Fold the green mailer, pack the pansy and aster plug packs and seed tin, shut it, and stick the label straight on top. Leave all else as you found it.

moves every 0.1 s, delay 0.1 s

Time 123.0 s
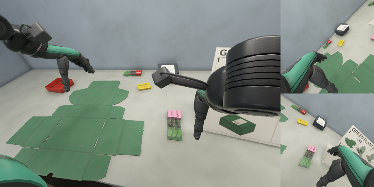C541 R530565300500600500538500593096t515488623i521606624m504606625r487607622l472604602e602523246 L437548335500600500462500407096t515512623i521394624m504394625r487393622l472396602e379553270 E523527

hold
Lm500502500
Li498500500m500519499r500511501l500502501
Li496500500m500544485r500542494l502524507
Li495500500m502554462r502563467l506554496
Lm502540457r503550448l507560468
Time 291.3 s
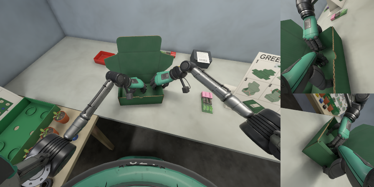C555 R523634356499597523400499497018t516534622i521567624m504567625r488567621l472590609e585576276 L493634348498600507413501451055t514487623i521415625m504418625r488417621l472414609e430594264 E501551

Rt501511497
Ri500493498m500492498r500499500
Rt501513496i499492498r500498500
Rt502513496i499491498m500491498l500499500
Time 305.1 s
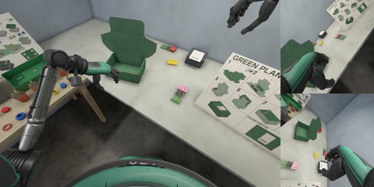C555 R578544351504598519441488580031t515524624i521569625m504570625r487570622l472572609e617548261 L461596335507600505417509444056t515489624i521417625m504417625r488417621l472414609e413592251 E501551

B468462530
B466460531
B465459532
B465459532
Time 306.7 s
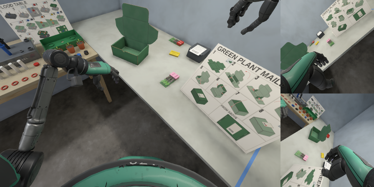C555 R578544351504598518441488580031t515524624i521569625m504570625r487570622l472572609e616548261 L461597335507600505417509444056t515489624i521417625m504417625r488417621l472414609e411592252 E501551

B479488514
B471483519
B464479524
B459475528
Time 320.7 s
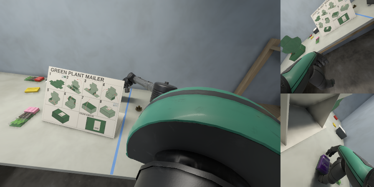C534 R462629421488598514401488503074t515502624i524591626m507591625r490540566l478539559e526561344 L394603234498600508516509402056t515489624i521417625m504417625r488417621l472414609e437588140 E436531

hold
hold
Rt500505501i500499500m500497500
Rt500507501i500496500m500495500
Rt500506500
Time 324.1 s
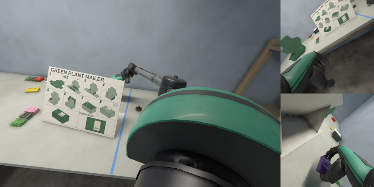C534 R462612421488598514401488504051t514510624i524575625m506576625r490543556l478542551e534553346 L394603234498600508516509402056t515489624i521417625m504417625r488417621l472414609e437588140 E436531

hold
R501476499 L499497499
R501452499e511478502 L499495498
R502438499 L499493497499500500500
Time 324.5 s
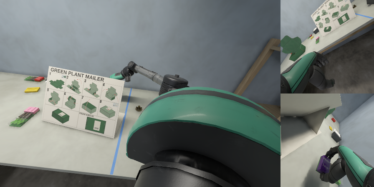C534 R462603421488598514401488504051t514510624i524575625m506576625r490543556l478542551e536549346 L393603234498600508516508402056t515489624i521417625m504417625r488417621l472414609e437588140 E436531

R501440498 L499493497
R501441499 L499494497
R501441499 L498494498
R501441497 L498494498
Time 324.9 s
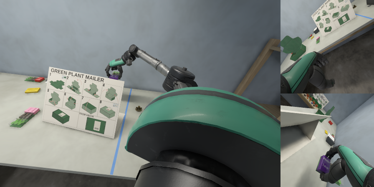C534 R462579420488598514401488504051t514510624i524575625m506576625r490543556l478542551e538543347 L393600233498600507516508402056t515489624i521417625m504417625r488417621l472414609e436587140 E436531

R501441495 L498493497499500500500
R501441495 L499493497
R501441494 L499494497
R499443489 L499494498499500499500
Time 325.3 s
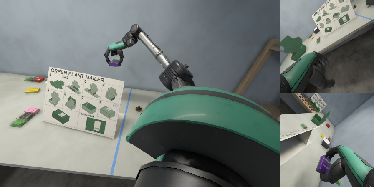C534 R462554419488598514401487503051t514510624i524575625m506576625r490543556l478542551e533539348 L392598232498600506516507401056t515489624i521417625m504417625r488417621l472414609e434586140 E436531

R499447481 L498493498
R497460466e514491499 L498493497
R494474452 L499494497
R493486443 L500493497499500500500
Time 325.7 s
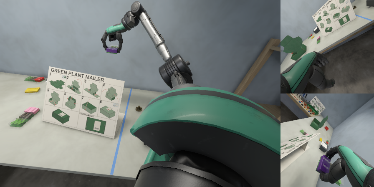C534 R460537406488598515401488504051t514510624i524575625m506576625r490543556l478542551e537535347 L392595231499600505516505401056t515489624i521417625m504417625r488417621l472414609e433585140 E436531

R492491440500499500500t502514499m500494499 L499492498
R489496440499497499500 L498494498
R486499440499494499500 L498494497
R482504442500491498500 L498494497499500500500
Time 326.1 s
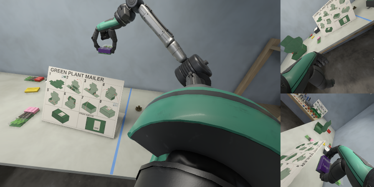C534 R456534383489598515401489500051t515510624i524575625m506576626r490543556l478542551e549532344 L391592230499600505516505401056t515489624i521417625m504417625r488417621l472414609e432584140 E436531

R479508444500487498500 L499494498
R477511445500484498500 L499494498
R476512447501483497500 L498494498
R475512447501483497500 L498493497499500500500
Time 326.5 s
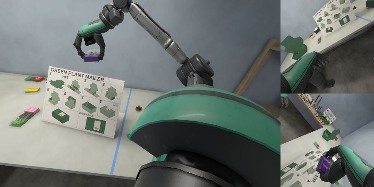C534 R448537360489598514402492480051t515510624i524575625m507576626r490543556l478542551e547533345 L390590229499600504516504401056t515489624i521417625m504417625r488417621l472414609e430582140 E436531

R476513447501483497500 L498493497
R478515447501483497500e479507506 L499494497
R482519448501484497500e480507505 L499494498
R487523448501484498500 L499494498499500500500
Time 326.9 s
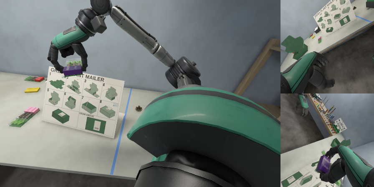C534 R439543338490598514409497458051t515510624i524575625m507576626r490543556l478542551e538537347 L390587228499600503516503401056t515489624i521417625m504417625r488417621l472414609e429581140 E436531

R490529449500484497500 L499494497499500499500
R492529450500484498500 L498492498
R494532451501485497500 L499494498
R495532451501485498500 L499494497499500500500
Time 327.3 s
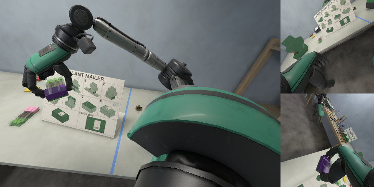C534 R435555317491599513421501439051t515510624i524575625m507576626r490543556l478542551e532540348 L390584227500600502516502401056t515489624i521417625m504417625r488417621l472414609e428580140 E436531

R495532451501485498500 L498493497
R495532451501485497500t500514499 L498493498
R494531451501485497500 L499494498
R494532451501485498500 L499494497499500500500
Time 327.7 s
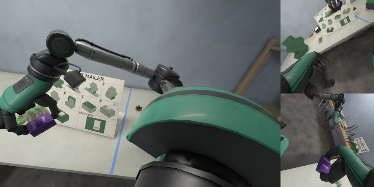C534 R433568297492599513436505423051t514510624i524575625m507576626r490543556l478542551e521547348 L389582226500600501516501401056t515489624i521417625m504417625r488417621l472414609e427579140 E436531

R495529455501486498500 L499494497
R498518471501490499500 L499496498
R499507489
R500501499
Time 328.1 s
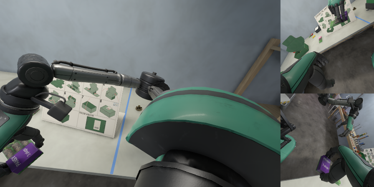C534 R432576284492599514448507415051t514510624i524575625m507576626r490543556l478542551e512552346 L389580225500600500516500401056t515489624i521417625m504417625r488417621l472414609e426578141 E436531

hold
hold
R500499500
E507501
E528507
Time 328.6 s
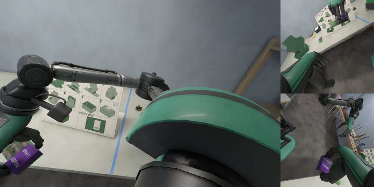C534 R432577285492599513447507415051t514510624i524575625m507576626r490543556l478542551e512552346 L389580225500600500515500401056t515489624i521417625m504417625r488417621l472414609e426578141 E436531

E560515
E596524
E625532
E643536
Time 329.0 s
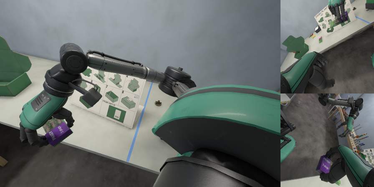C540 R453574303496599515423507436051t514510624i524575625m507576626r490543556l478542551e549550336 L393578260500600500483500401056t515489624i521417625m504417625r488417621l472414609e402575168 E454535

E648538
E639535
E616529
E582521
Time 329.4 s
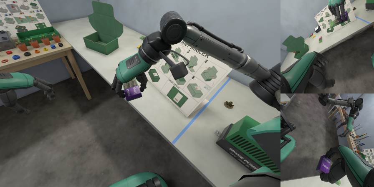C551 R502570316505599515401507489051t514510624i524575625m507576626r490543556l478542551e600546292 L428574314500600500432500427056t515489624i521417625m504417625r488417621l472414609e385571232 E488544

hold
hold
hold
hold
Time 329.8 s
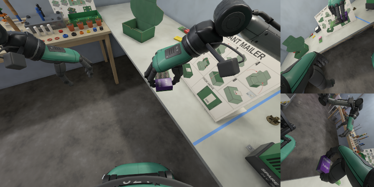C554 R516569315508599514400507505051t514510624i524575625m507576626r490543556l478542551e608545276 L442573324500600500421500438056t515489624i521417625m504417625r488417621l472414609e387570251 E497546

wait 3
B501500499
B505502497
B510506494
B516509491
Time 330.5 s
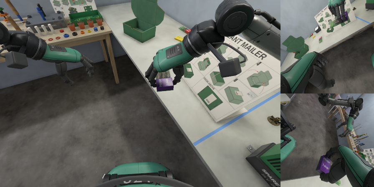C553 R516569315508599514400507505051t514510624i524575625m507576626r490543556l478542551e608545276 L442573324500600501421500438056t515489624i521417625m504417625r488417621l472414609e386571252 E497546

B522512488
B527515485
B532518482
L500500501 B536519479
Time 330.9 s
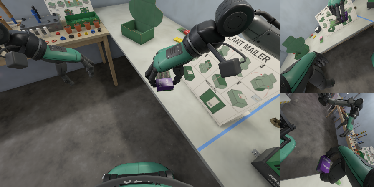C554 R516569315508599514400507505051t514510624i524575625m507576626r490543556l478542551e608545276 L442573324500600501421500438056t515489624i521417625m504417625r488417621l472414609e386571253 E497546

B539521477
B541522476
B543523476
B545523475
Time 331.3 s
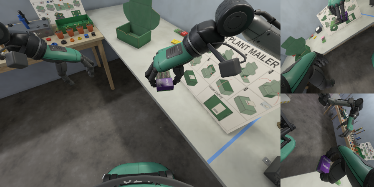C554 R516569315508599514400507505051t514510624i524575625m507576626r490543556l478542551e608545277 L443573324500600500421500438056t515489624i521417625m504417625r488417621l472414609e386570254 E497546

B545524474
B544523474
B542523476
B540521478
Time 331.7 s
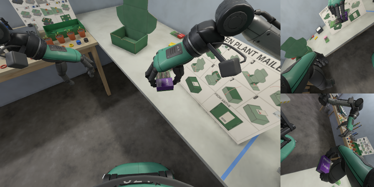C554 R516569315508599514400507505051t514510624i524575625m507576626r490543556l478542551e608545276 L443573324500600500421500438056t515489624i521417625m504417625r488417621l472414609e386570254 E497546

B537520479
B533518481
B529516483
B524513486
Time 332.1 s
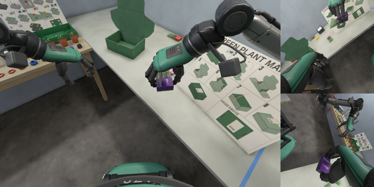C554 R516569315508599514400507505051t514510624i524575625m507576626r490543556l478542551e608545276 L443573324500600500421500438056t515489624i521417625m504417625r488417621l472414609e387570252 E497546

B518510489
B512507493
B507503497
B504503498
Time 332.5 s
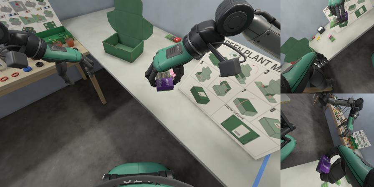C554 R516569315508599514400507505051t514510624i524575625m507576626r490543556l478542551e609545275 L443573324500600500421500438056t515489624i521417625m504417625r488417621l472414609e387570251 E497546

B506506495
B512513490
B520520486
B527526482
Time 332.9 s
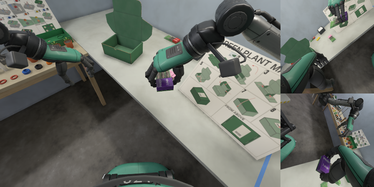C553 R516569315507599514400507505051t514510624i524575625m507576626r490543556l478542551e606545277 L442572324500600501421500438056t515489624i521417625m504417625r488417621l472414609e385571254 E497546

B533531477
B537535474
B539538471
B541540470
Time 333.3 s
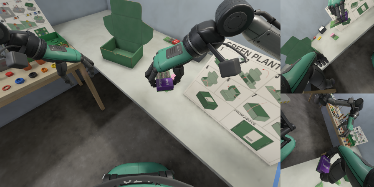C554 R516569315508599514400507505051t514510624i524575625m507576626r490543556l478542551e607545276 L443573324500600500421500438056t515489624i521417625m504417625r488417621l472414609e385570254 E497546

B543542469
B544542469
B542540470
B539537472
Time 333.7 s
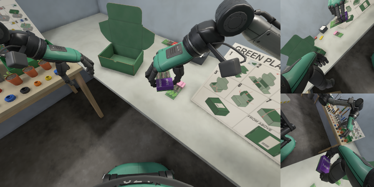C554 R516569315508599514400507505051t514510624i524575625m507576626r490543556l478542551e607545276 L443573324500600500421500438056t515489624i521417625m504417625r488417621l472414609e386570254 E497546

B536534474
B532531477
B526526481
B519520486
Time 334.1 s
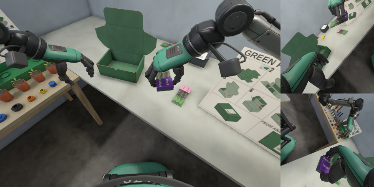C554 R516569315508599514400507505051t514510624i524575625m507576626r490543556l478542551e608545276 L443573324500600500421500438056t515489624i521417625m504417625r488417621l472414609e386570252 E497546

Rt502513499i498494499 B513513491
B506506495
B504505496
B506512493
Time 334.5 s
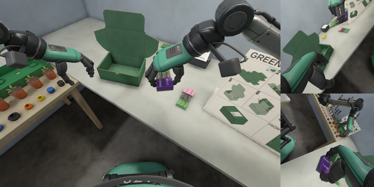C554 R516569315508599514400507505051t515510624i523575625m506576626r490543556l478542551e609545275 L443573324500600500421500438056t515489624i521417625m504417625r488417621l472414609e387570251 E497546

B513523487
B519534480
Rt500514499 B525543475
B530550471
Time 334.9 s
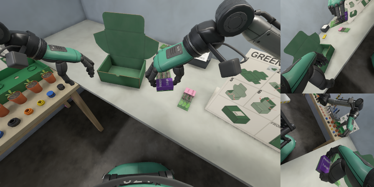C553 R516569315507599514400507505051t515510624i523575625m506576626r490543556l478542551e606545276 L443573324500600501421500438056t515489624i521417625m504417625r488417621l472414609e384571254 E497546

B533555467
B535558465
B535559464
B535558465
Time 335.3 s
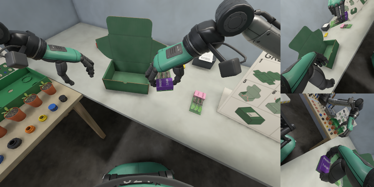C554 R516569315508599514400507505051t515510624i523575625m506576626r490543556l478542551e606545276 L443573324500600500421500438056t515489624i521417625m504417625r488417621l472414609e384570254 E497546

Rt499513499i500495500 B533556466
B530551470
B525544474
B520535479
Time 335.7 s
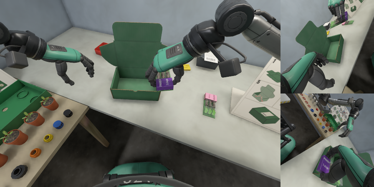C554 R516569315508599514400507505051t514510624i523576626m506576626r490543556l478542551e608545275 L443573324500600500421500438056t515489624i521417625m504417625r488417621l472414609e386570252 E497546

B515526484
B509515491
hold
hold
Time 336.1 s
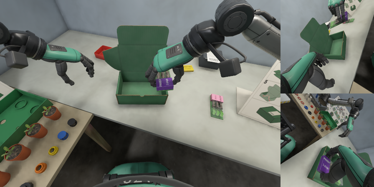C554 R516569315508599514400507505051t513510624i523576626m506576626r490543556l478542551e609545275 L443573324500600500421500438056t515489624i521417625m504417625r488417621l472414609e388570250 E497546

hold
hold
hold
hold
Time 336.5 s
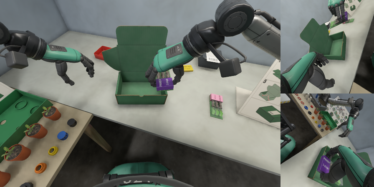C554 R516569315508599514400507505051t513510624i523576626m506576626r490543556l478542551e608545276 L443573324500600500421500438056t515489624i521417625m504417625r488417621l472414609e387571251 E497546

hold
hold
R497511514500499498500
R492522529500499496500
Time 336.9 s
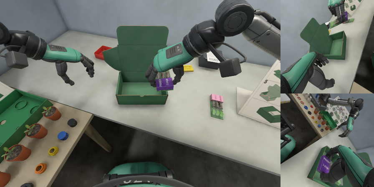C554 R516569316508599514400507505051t513510624i523576626m506576626r490543556l478542551e607545277 L443573324500600500421500438056t515489624i521417625m504417625r488417621l472414609e387570251 E497546

R489529538500499495500
R490530538500499495500
R493532534501499496500
R496532529501499497500
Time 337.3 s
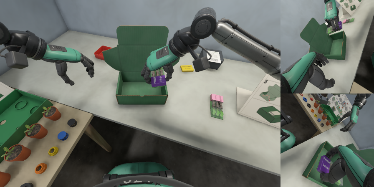C554 R512581330514598513401514503051t513510624i523576626m506576626r490543556l478542551e598550284 L443573324500600500421500438056t515489624i521417625m504417625r488417621l472414609e387570251 E497546

R498521518
hold
R500500501
hold
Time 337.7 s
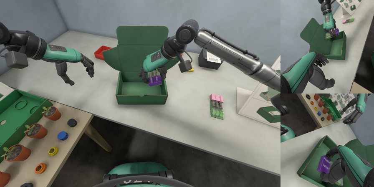C554 R511589336516598514401516502051t513510624i523576626m506576626r490543556l478542551e595552285 L443573324500600500421500438056t515489624i521417625m504417625r488417621l472414609e387570251 E497546

R501502499
R500513499
R500525499
R500532499
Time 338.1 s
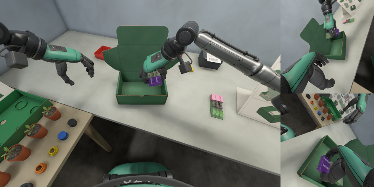C554 R511592336516598514401516502051t513510624i523576626m506576626r490543556l478542551e596554284 L443573324500600500421500438056t515489624i521417625m504417625r488417621l472414609e387571251 E497546

R500533500
R500533501e500508496
R500532500
R500527500
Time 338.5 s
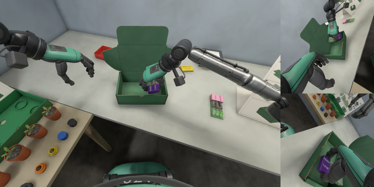C554 R511606336516598514401516502051t513510624i523576626m506576626r490543556l478542551e596558283 L443573324500600500421500438056t515489624i521417625m504417625r488417621l472414609e387570251 E497546

R500523499
R500518500
R500515500t502513499i500494499m500493498
R500508500
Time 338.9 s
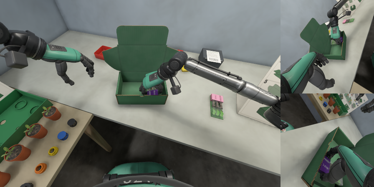C554 R511615336516598514401516502051t513510624i523576626m507576626r490543556l478542551e595561281 L443573324500600500421500438056t515489624i521417625m504417625r488417621l472414609e387570251 E497546

hold
hold
Rt500510499i500496499m500495499
Rt500503500i500499500m500498500
R500500500t500499500i500501500m500501500
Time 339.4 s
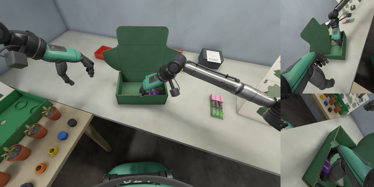C554 R511616336516598514401516502052t514509624i523576626m507576626r490543556l478542551e595561281 L443573324500600500421500438056t515489624i521417625m504417625r488417621l472414609e387570251 E497546

Rt500499500i500501500m500501500
Rt500499500i500502500m500502500
Rt500498500i500503500m500503500
Rt500495500i500507500m500507500r500499501l500499501
